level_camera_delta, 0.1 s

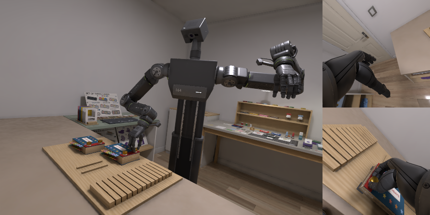R -99 324 841, 0 100 0, -60 0 -80, 17, tips 16 26 104, 19 54 105, 5 57 105, -8 36 47, -18 35 43. L 430 -18 609, 0 100 0, 29 0 96, 81, tips 13 10 103, 18 -89 104, 3 -90 105, -11 -90 102, -24 -88 86. Base. Camera 400, 1 12 99, 99 -10 0

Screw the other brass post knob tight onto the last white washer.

R500500499500498499485t499513496i500495499m500491497r500500500l500500500 L499500500500500500500 B500500500
